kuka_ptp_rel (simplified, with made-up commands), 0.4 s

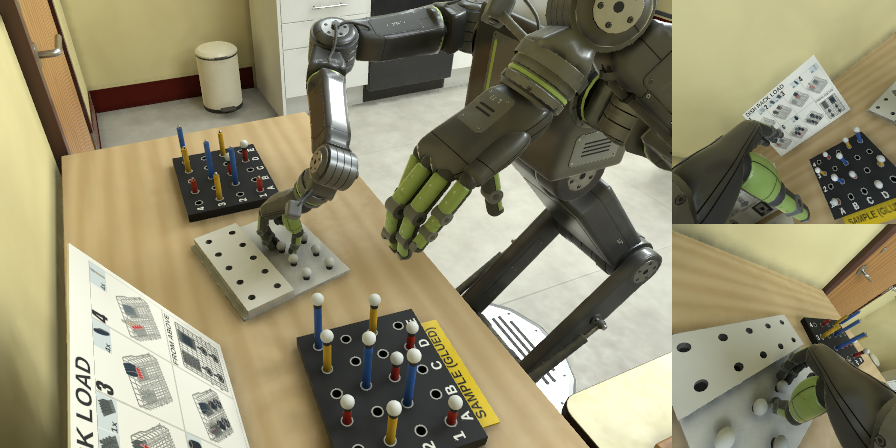R joints 90 5 -111 78 -116 91 -53, 539 -37 25, -1 0 -100, 65 -76 -1, 26, tips 15 26 125, 24 67 125, 6 67 125, -9 40 66, -21 39 59. L joints 104 67 -64 98 -98 96 -152, 477 370 359, 0 0 -100, -100 0 0, 96, tips 15 12 123, 21 -106 124, 4 -106 125, -13 -107 122, -28 -104 102. Torso joints 372. Base. Camera 737 717 678, -30 -73 -61, -93 38 0

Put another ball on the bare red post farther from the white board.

R: PTP_REL {A1 -0.08, A2 -0.06, A3 -0.04, A4 -0.20, A5 -0.04, A6 -0.10, A7 -0.08}
R: GRIP(20.4)
R: SET_thumb({thumb_x 0.0, thumb_y 6.0, thumb_z 0.0})
R: SET_index({index_x 0.0, index_y -4.1, index_z 0.0})
R: SET_middle({middle_x 1.0, middle_y -4.1, middle_z 0.0})
